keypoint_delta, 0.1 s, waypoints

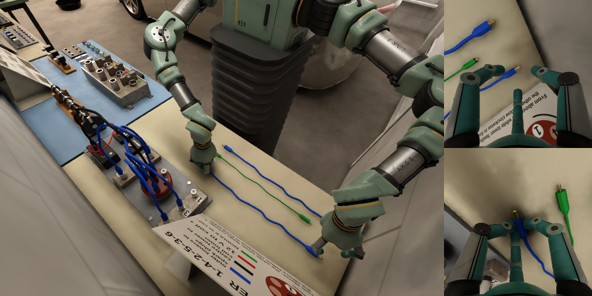R -55 703 432, 0 100 0, 98 0 -19, 7, tips 0 -10 143, 13 10 144, -8 -2 141. L 319 624 131, 17 98 -14, 73 -22 -64, 51, tips 0 34 147, 29 -17 147, -29 -17 146. Base. Camera 1535, 1 80 60, 100 -2 0

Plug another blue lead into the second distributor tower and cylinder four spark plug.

R500480500507500499494500501t500512493i476483483m518495488 L500500500497501503504499497t500500500i500500500m500500500 B500500500
